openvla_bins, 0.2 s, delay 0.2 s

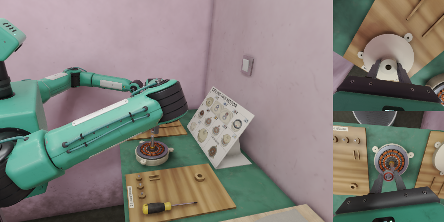R -57 86 1009, -4 91 41, -46 -38 80, 33. L -182 53 1308, -4 92 40, 68 32 -66, 49. Base. Camera 651, 2 -91 -41

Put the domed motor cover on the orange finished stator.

128 128 128 128 128 128 57 128 128 128 128 128 128 88 128 128 128
